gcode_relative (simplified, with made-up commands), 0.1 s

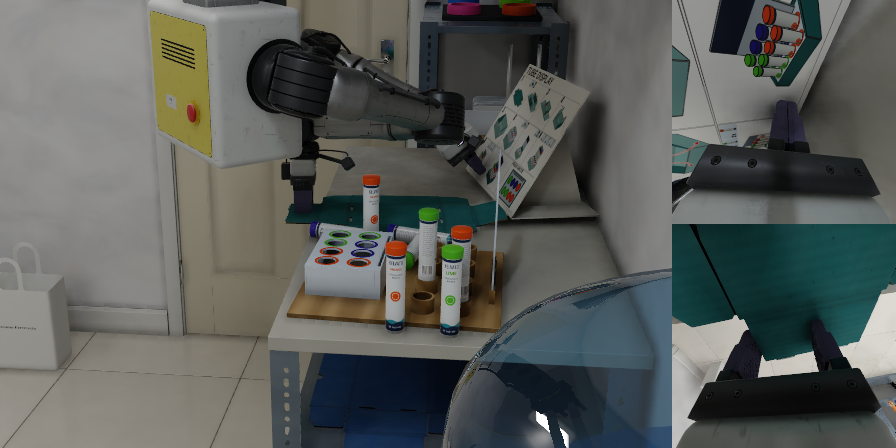R 225 99 872, -8 -12 -99, -53 -83 14, 62. L 672 41 901, 56 -26 -79, -73 29 -62, 0. Base. Camera -741 -1607 1528, 49 80 -34, 85 -52 0

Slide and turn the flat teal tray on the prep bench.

T1 G91 G1 X0.0 Y0.0 Z0.0 A0.0 B0.0 C0.0 S60.2
T2 G91 G1 X0.0 Y0.0 Z0.0 A0.0 B0.0 C0.0 S5.0
